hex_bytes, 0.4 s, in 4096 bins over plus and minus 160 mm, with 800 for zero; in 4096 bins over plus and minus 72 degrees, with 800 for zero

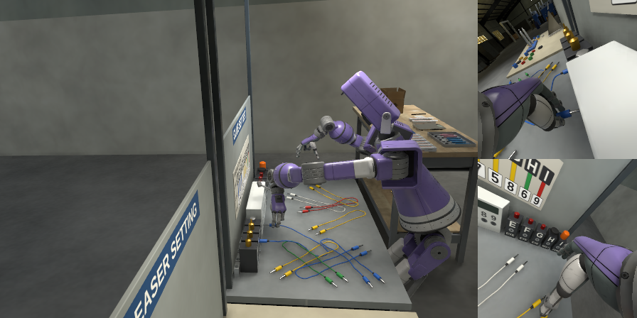R 359 675 1992, 0 100 0, -89 0 45, 96, tips 15 -12 123, 23 106 124, 6 106 125, -10 40 66. L 125 838 1522, -9 100 0, -10 -1 99, 8, tips 14 -34 125, 25 -57 126, 6 -58 125, -10 -42 57. Base. Camera 899, -2 32 95, 100 5 0

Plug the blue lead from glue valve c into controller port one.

80080080080080080000080080080080080080080080080080080080087B81B805800800800FFF800800800800800800800800800800800800800800800
